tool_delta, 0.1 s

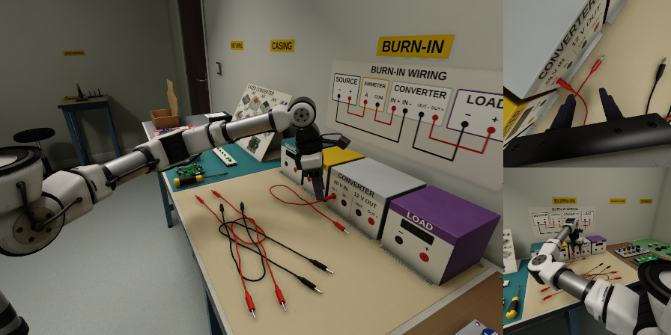R 179 374 623, 26 96 -7, -25 0 -97, 44. Base. Camera 466, -1 43 90, 100 2 0

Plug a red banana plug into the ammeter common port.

R502513505490504533500 B500500500
